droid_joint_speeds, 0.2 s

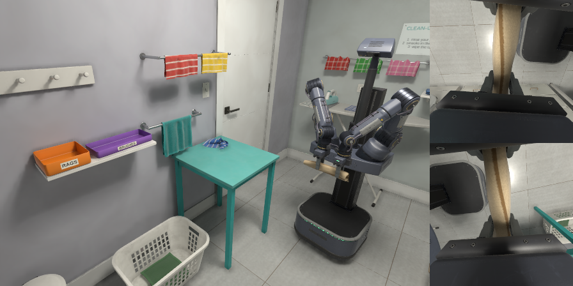R joints -22 44 7 104 -32 47 -36, 414 -20 83, -1 0 -100, 100 -2 -1, 31. L joints -10 38 10 110 -37 45 -44, 417 99 82, 0 0 -100, -100 2 0, 30. Torso joints 442. Base. Camera 1746 524 796, -61 -69 -40, -75 66 1

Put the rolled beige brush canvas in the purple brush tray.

[0.00, 0.00, 0.00, 0.00, 0.00, 0.00, 0.00, 0.75, 0.00, 0.00, 0.00, 0.00, 0.00, 0.00, 0.00, 0.76, 0.000, 0.016, 0.021, -0.05]
